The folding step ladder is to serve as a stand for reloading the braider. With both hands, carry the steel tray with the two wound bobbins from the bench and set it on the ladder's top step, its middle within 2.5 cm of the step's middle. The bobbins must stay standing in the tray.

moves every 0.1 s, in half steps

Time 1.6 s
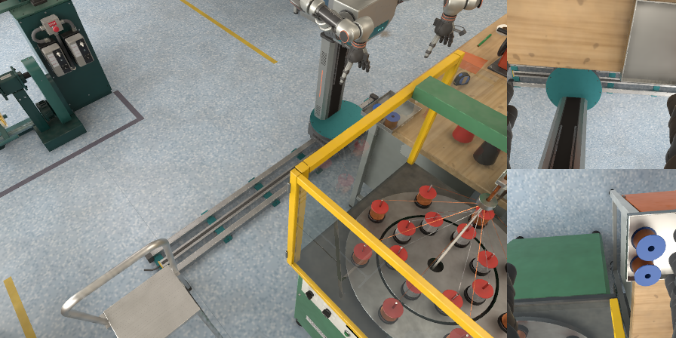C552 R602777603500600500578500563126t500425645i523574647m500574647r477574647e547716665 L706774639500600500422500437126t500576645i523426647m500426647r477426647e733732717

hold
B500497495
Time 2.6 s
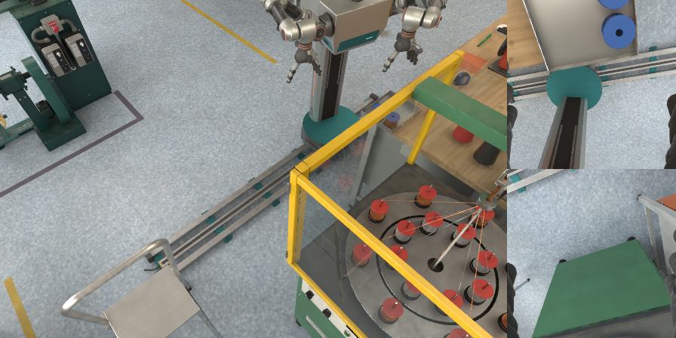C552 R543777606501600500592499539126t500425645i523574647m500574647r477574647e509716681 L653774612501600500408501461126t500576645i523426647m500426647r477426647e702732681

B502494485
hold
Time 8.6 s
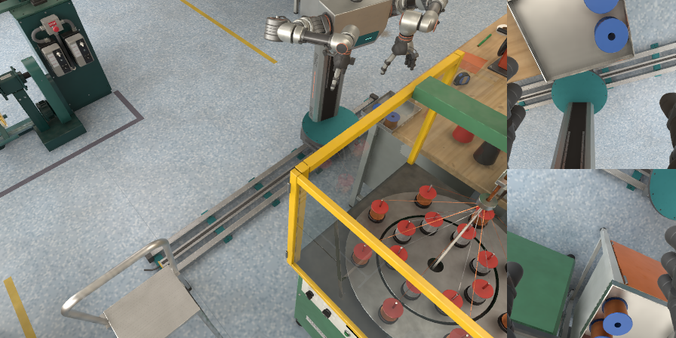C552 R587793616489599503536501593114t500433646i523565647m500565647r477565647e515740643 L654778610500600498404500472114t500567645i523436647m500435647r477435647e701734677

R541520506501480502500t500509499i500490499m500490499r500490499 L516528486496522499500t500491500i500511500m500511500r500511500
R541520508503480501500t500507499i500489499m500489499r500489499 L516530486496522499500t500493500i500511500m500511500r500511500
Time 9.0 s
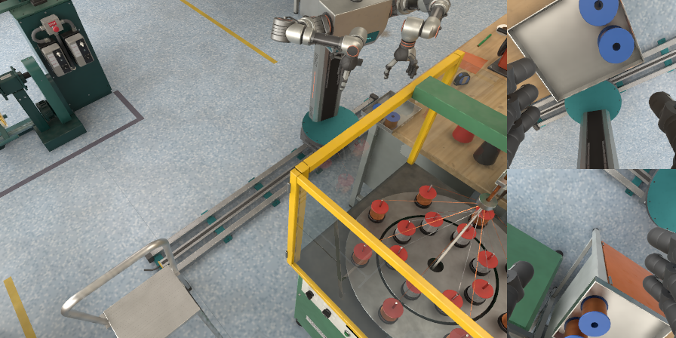C552 R596798618487599503520500598093t500441645i523552647m500552647r477552647e523739638 L657785606500600495401500489093t500559646i523448647m500448647r477448647e705737676

R541522508503480501500t500507500i500487500m500487500r500487500e541488483 L517530488496524499500t500493500i500511500m500511500r500511500
R541520508503480501500t500508500i500488500m500488500r500488500 L517530488496524499500t500492499i500511500m500511500r500511500
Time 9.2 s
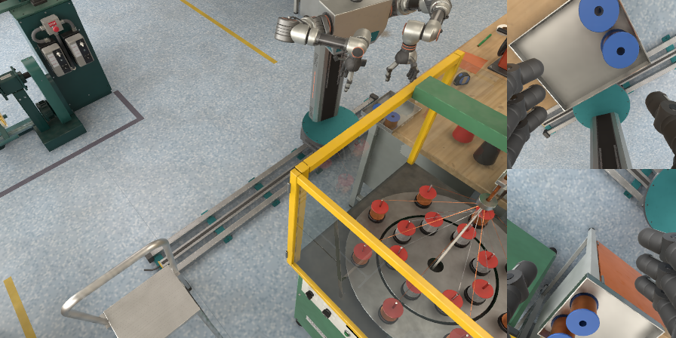C552 R601800619486599503513499599082t500444645i523544646m500544646r477544646e527737636 L659788605500600493400500498083t500556646i523455647m500455647r477455647e708738676

R541520508501478502500t500509500i500488500m500488500r500488500 L516530486496524499500t500491499i500511500m500511500r500511500
R541520508501478502500t500510500i500495500m500495500r500495500 L518532485495522498500t500490500i500511500m500511500r500511500
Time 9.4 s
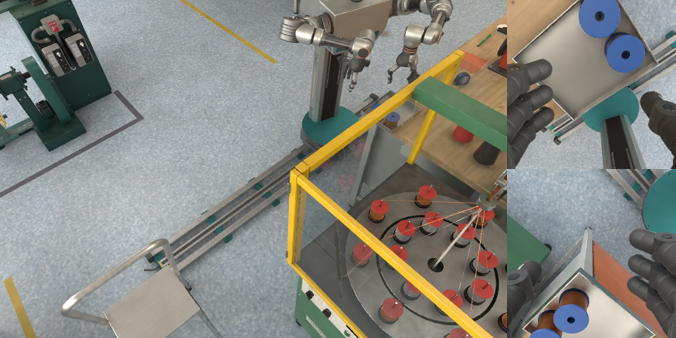C552 R605802620484599502504499600071t500449645i523537647m500537647r477537647e532737634 L661792603500600492400500507072t500551645i523461647m500461647r477461647e709740675

R539522509503480503500t500511500i500495500m500495500r500495500 L516532486496522499500t500490500i500505500m500505500r500505500
R539520509503480501500t500511499i500496500m500496500r500496500 L516532486494524500500t500490500i500504500m500504500r500504500
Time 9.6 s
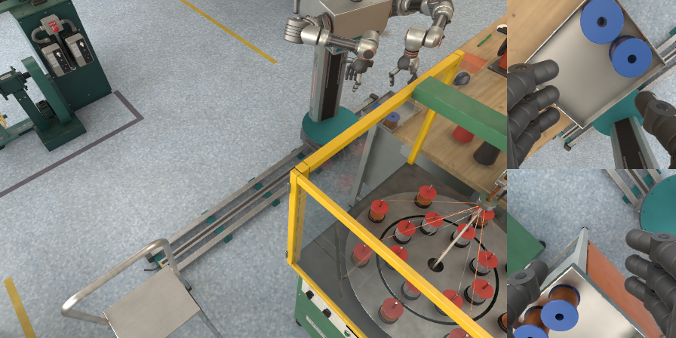C552 R610805620483598502497497600063t500455645i523536647m500536647r477536647e537737632 L662795602499599490401501516063t500545645i523465647m500465647r477465647e711742675

R541520508503480501500t500510499 L516532486494524500500t500490500
R541520508503480501500t500501500i500498500m500498500r500498500 L516530486495522498500t500499500i500501500m500501500r500501500
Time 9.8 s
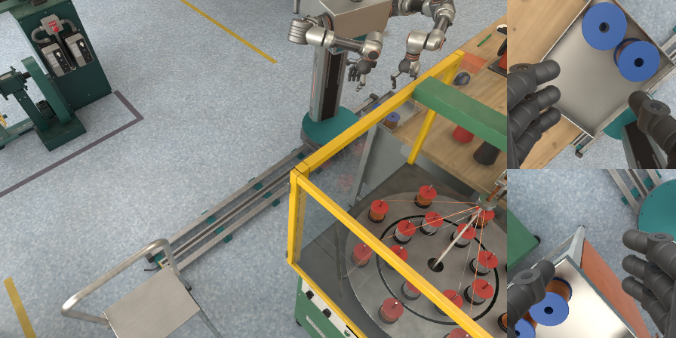C552 R614807621482598501489497599055t500460645i523533647m500533647r477533647e542737630 L664799600499599488403502525056t500540645i523466647m500466647r477466647e714744674

R541522508503478501500t500509499i500494499m500494499r500494499 L516530486495524498500t500494499i500505499m500505499r500505499
R541522508501478502500t500504500i500499500m500499500r500499500 L516532486496524499500t500498500i500501500m500501500r500501500
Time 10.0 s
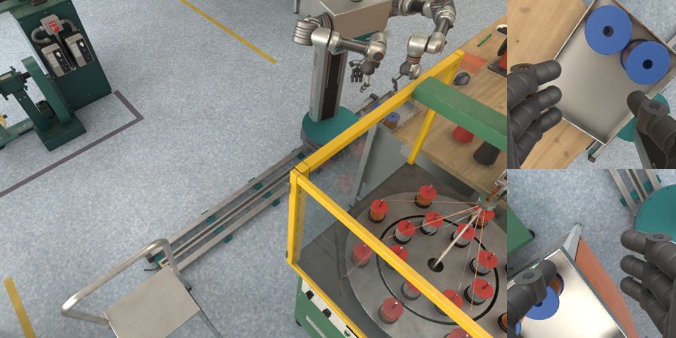C552 R619809622481598501481496598051t500462645i523531646m500531646r477531646e547737628 L666802598498599486406503534053t500539645i523468647m500468647r477468647e715746674

R541520508501480502500t500507500i500497500m500497500r500497500 L516532486496524499500t500495500
R541520508503480501500t500502500i500502500m500502500r500502500 L518532485496522499500t500495500i500501500m500501500r500501500
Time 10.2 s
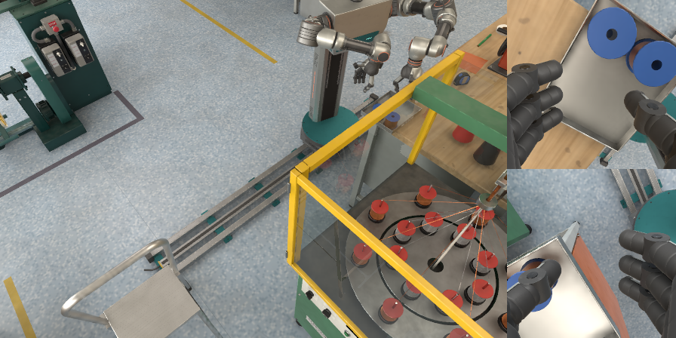C552 R623811623480598500473495596048t500465645i523531646m500531646r477531646e552738627 L668806597497599485409504542051t500537645i523468647m500468647r477468647e717748674

R539520509503478501500i500502500m500502500r500502500 L519530487496522499500t500489498i500505499m500505499r500505499
R539522509503478501500e547502494 L516532486496524499500t500498500i500499500m500499500r500499500
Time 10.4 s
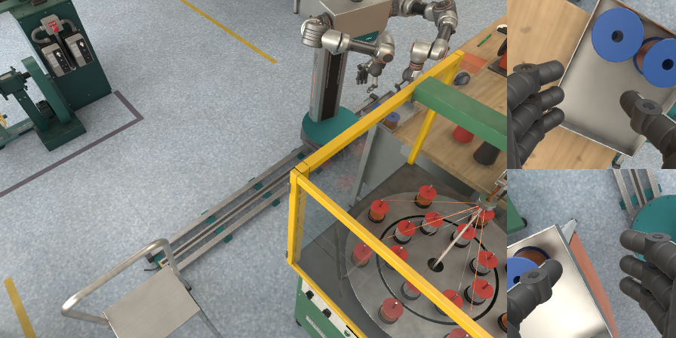C552 R628814624480598499465494594048t500466645i523532646m500532646r477532646e557739625 L669809595496599484413504549044t500532644i523470646m500470646r477470646e719751673

R541522508501480502500 L516532486495524498500t500501500
R541520508501480502500 L516532486493522498500
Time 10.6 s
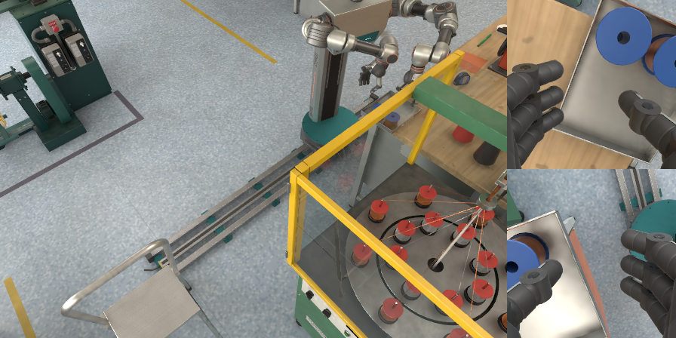C552 R632816625479598498458493591049t500466645i523533646m500533646r477533646e563739625 L671813594495598482418506557047t500533645i523468647m500468647r477468647e720753673

R541520508503480501500 L517532488494524500500
R539520509503478501500 L516530486496524499500
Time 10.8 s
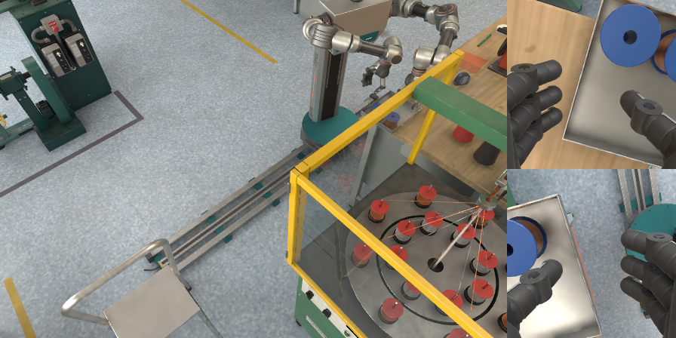C552 R637818626478598497451492587049t500466645i523533646m500533646r477533646e568740624 L673816592493598481424507564049t500534645i523467647m500467647r477467647e722756673

R539520507501480502500 L516530486496522499500
R536518506501482502500 L516528486496520499500e511516500
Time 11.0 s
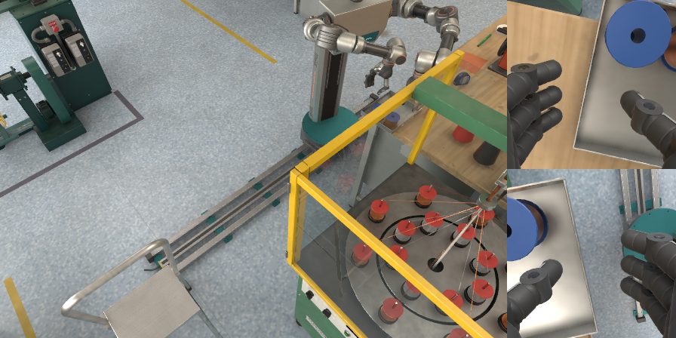C552 R641820627478597496445491583049t500466645i523533646m500533646r477533646e573741623 L675819590492598480429509570049t500534645i523467647m500467647r477467647e723758672

R530516506503484501500 L513524489496518499500
R524512506502488499500 L510518492497514499500
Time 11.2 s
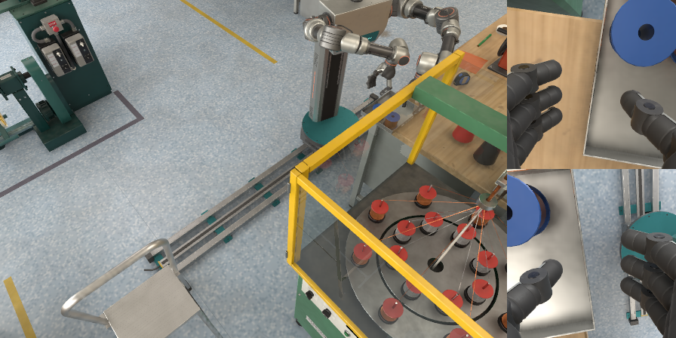C552 R644822627477597496440489580049t500466645i523533646m500533646r477533646e577743623 L676822589491597479434510574049t500534645i523467647m500467647r477467647e724760672

R512506504500492500500 L505510496
L500504500500502500500
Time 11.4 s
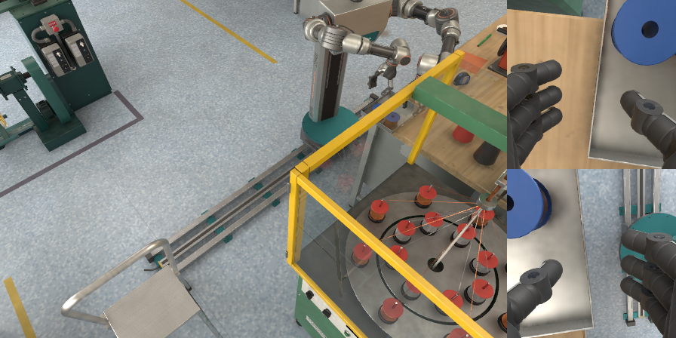C552 R645823628477597495438489578049t500466645i523533646m500533646r477533646e579743623 L677823589491597479435510576049t500534645i523467647m500467647r477467647e725761672

R500500500 L498500501
hold
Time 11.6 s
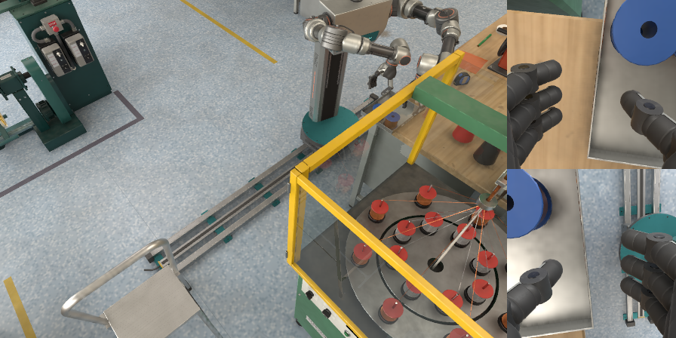C552 R645822628477597495438490578049t500466645i523533646m500533646r477533646e579743623 L676823589491597479436510576049t500534645i523467647m500467647r477467647e725761672

R500504500t500502500i500498500m500498500r500498500 L500502500t500497500i500503500m500503500r500503500
R497518499t500505500i500495500m500495500r500495500 L499516498t500495500i500505500m500505500r500505500
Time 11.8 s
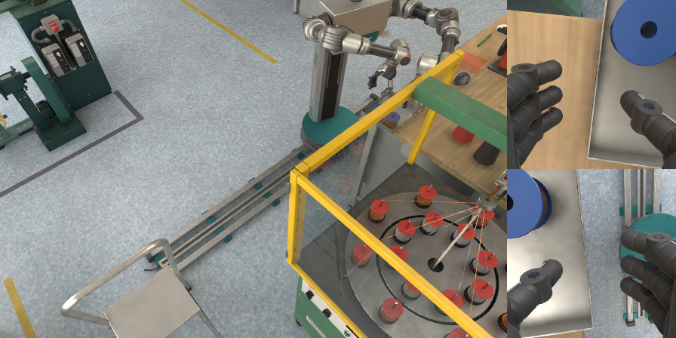C552 R645823628477597495439490578048t500466645i523532646m500532646r477532646e579743623 L676823589491597479435510576047t500533645i523468647m500468647r477468647e725761672

R496532495 L496534495i500505500m500505500r500505500
R493546492t500505500i500495500m500495500r500495500 L493548492t500495500i500505500m500505500r500505500
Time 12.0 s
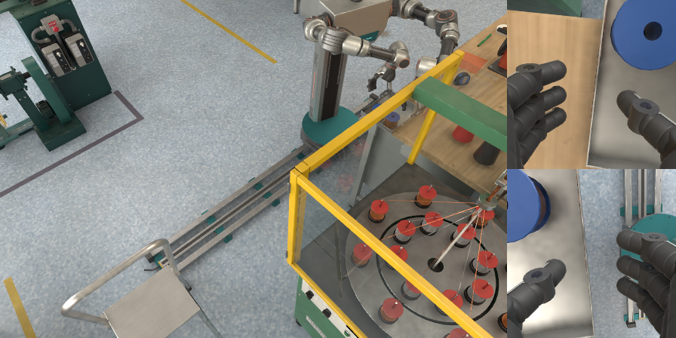C552 R645826627477597495438490578043t500469645i523529646m500529646r477529646e579745622 L676826589491597479435510576042t500531645i523471647m500471647r477471647e724763672

R490556491t500505500i500495500m500495500r500495500 L490556491t500495500i500505500m500505500r500505500
R491556493t500505500i500495500m500495500r500495500 L491556493t500495500i500505500m500505500r500505500
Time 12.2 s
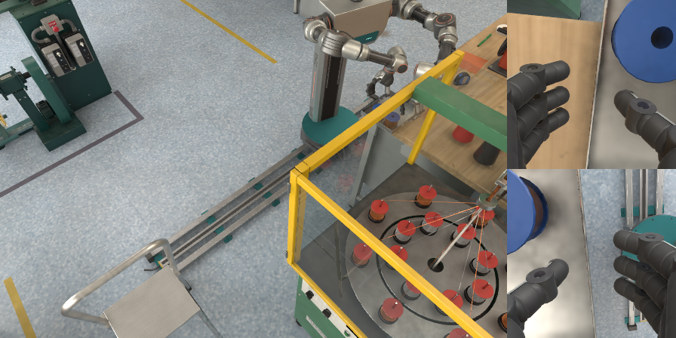C552 R643834626477597495439489578036t500472645i523526646m500526646r477526646e579748621 L675834587491597479435510576036t500528645i523474647m500474647r477474647e723767670

R493550494t500505500i500496500m500496500r500496500 L492550495t500495500i500505500m500505500r500505500
R494544496t500505500i500496500m500496500r500496500 L494542496t500495500i500505500m500505500r500505500
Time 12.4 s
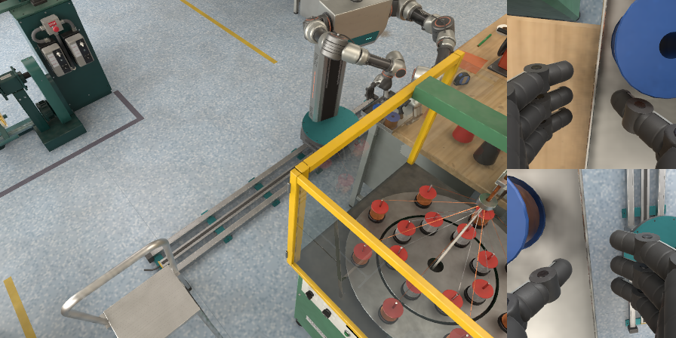C552 R643839625477597495439489578031t500475645i523523646m500523646r477523646e579751620 L674839587491597479435510576030t500525645i523477647m500477647r477477647e722770670

R494534496t500504500i500496500m500496500r500496500e503512497 L496534495t500495500i500505500m500505500r500505500
R495524498t500504500i500496500m500496500r500496500 L497524497t500495500i500505500m500505500r500505500
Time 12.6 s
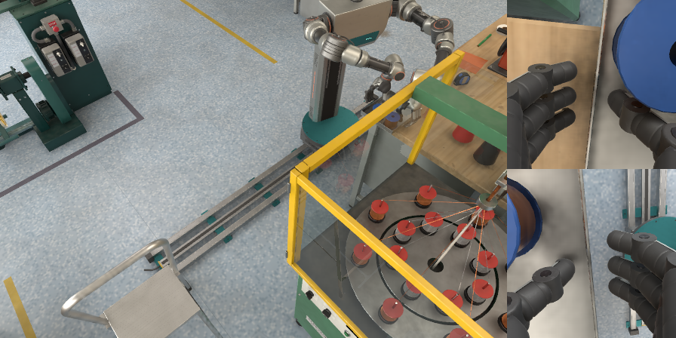C552 R642842625477597495439490578026t500477645i523521646m500521646r477521646e579753619 L674842586491597479435510576025t500523645i523480647m500480647r477480647e721772669

R497514499t500504500i500496500m500496500r500496500 L497516499t500495500i500505500m500505500r500505500
R497508499t500504500i500496500m500496500r500496500 L497508499t500495500i500505500m500505500r500505500
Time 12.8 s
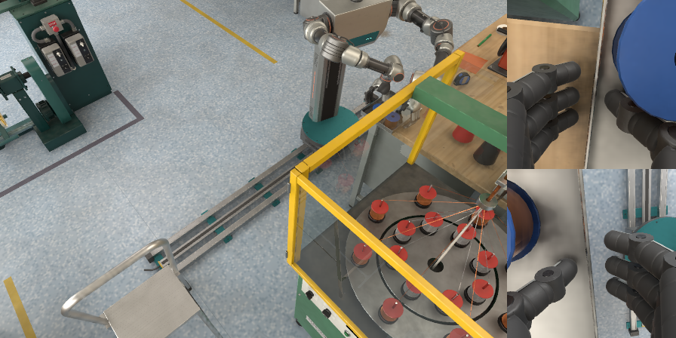C552 R642844625477597495439490578022t500479645i523519646m500519646r477519646e580754619 L673844586491597479435510576019t500520645i523483647m500483647r477483647e721773669

Rt500504500i500496500m500496500r500496500 Lt500495500i500505500m500505500r500505500
Rt500504500i500496500m500496500r500496500 L500500500t500496500i500506500m500506500r500506500
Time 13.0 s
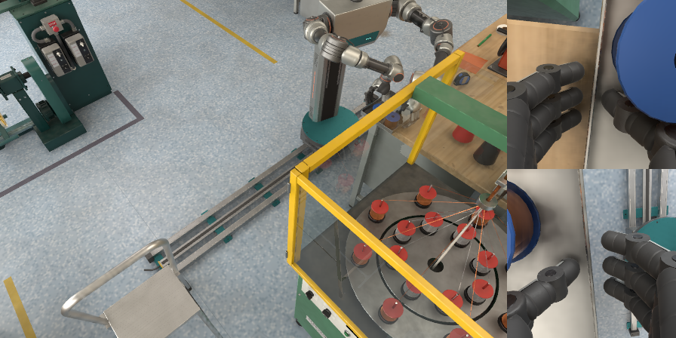C552 R642844625477597495439490578018t500481645i523517646m500517646r477517646e579754619 L673844586491597479435510576014t500517645i523486647m500486647r477486647e721774669

Rt500504500i500496500m500496500r500496500 Lt500495500i500506500m500506500r500506500
Rt500504500i500496500m500496500r500496500 Lt500496500i500506500m500506500r500506500
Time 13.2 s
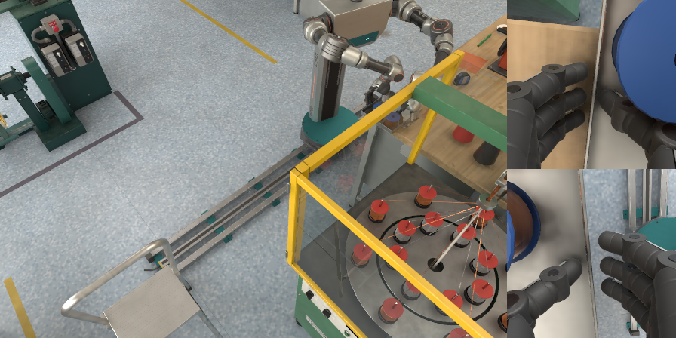C552 R642844625477597495439490578013t500483644i523514646m500514646r477514646e579754619 L673844586491597479435510576008t500515645i523489647m500489647r477489647e721774669

Rt500504500i500496500m500496500r500496500 Lt500495500i500506500m500506500r500506500
Rt500504500i500496500m500496500r500496500 Lt500495501i500506500m500506500r500506500
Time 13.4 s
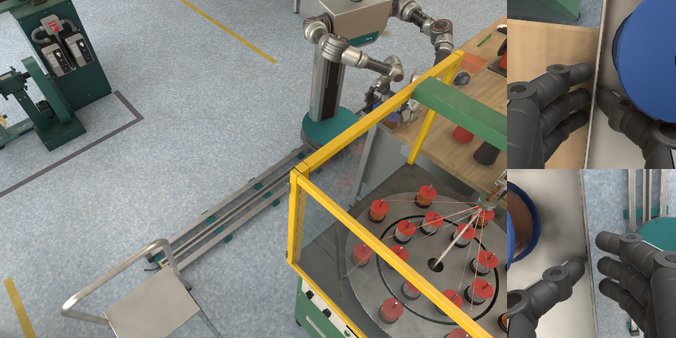C552 R642844625477597495439490578009t500486644i523512646m500512646r477512646e579754619 L673844586491597479435510576002t500513645i523492647m500492647r477492647e721773669

Rt500504500i500496500m500496500r500496500 Lt500495500
Rt500504500i500495500m500495500r500495500 Lt500497499i500503499m500503499r500503499
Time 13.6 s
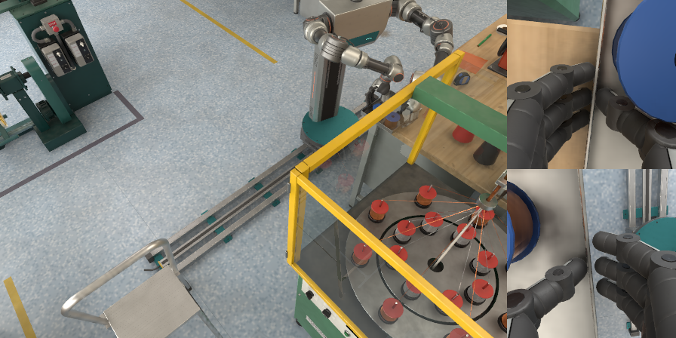C552 R642844625477597495439490578004t500488645i523510646m500510646r477510646e579754619 L673844586491597479435510576000t500512646i523494648m500494648r477494648e721773669

Rt500504500i500495500m500495500r500495500 Lt500488493i500507496m500507496r500507496
Rt500499500i500495500m500495500r500495500 Lt500479488i500511494m500512494r500512494
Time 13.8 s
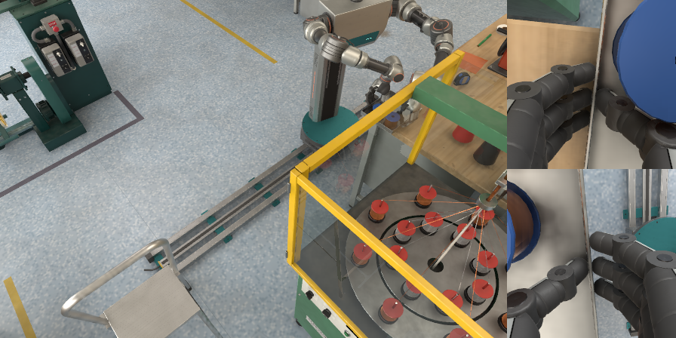C552 R642844625477597495439490578001t500489645i523507647m500507647r477507647e579754619 L673844586491597479435510576000t500511645i523495647m500495647r477495647e721773669

Rt500504498i500499499m500499499r500499499 Lt500477486i500512493m500513493r500513493
Rt500513494i500494497m500495497r500495497 Lt500477487i500513494r500513494
Rt500522489i500490495m500491495r500491495
